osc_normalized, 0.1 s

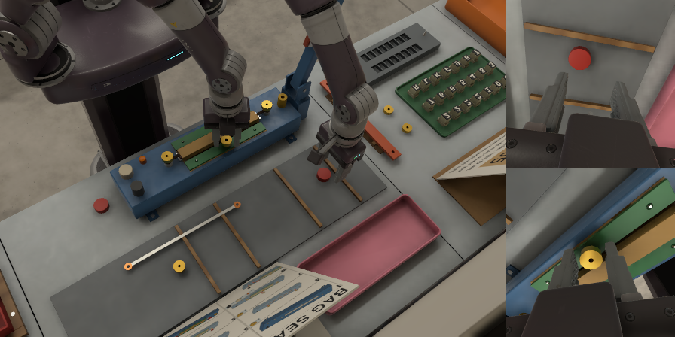R 356 79 85, -1 0 -100, -50 -87 1, 34. L 540 240 79, -1 0 -100, 100 0 -1, 52. Base. Camera 868 -244 973, -40 32 -86, 56 83 5

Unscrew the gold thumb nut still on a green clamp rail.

[-0.001, -0.003, -0.003, 0.000, 0.005, -0.353, 0.27, 0.000, 0.000, 0.000, 0.000, 0.000, 0.000, -0.10, 0.000, 0.000, 0.000]
